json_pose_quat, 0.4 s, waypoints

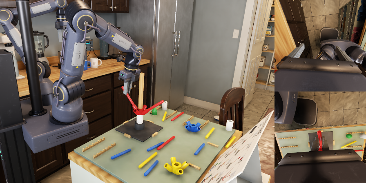R 339 -268 202, -2 21 -98, 98 19 2, 11. L 250 251 407, 0 0 -100, 0 -100 0, 110. Base. Camera -328 -1106 580, 62 71 -33, 76 -65 2
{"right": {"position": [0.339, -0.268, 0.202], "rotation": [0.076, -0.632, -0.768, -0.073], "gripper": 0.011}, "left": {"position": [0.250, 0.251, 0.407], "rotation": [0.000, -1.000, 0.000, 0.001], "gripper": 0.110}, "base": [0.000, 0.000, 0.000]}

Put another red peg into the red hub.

{"right": {"position": [0.339, -0.269, 0.199], "rotation": [0.075, -0.632, -0.768, -0.073], "gripper": 0.026}}
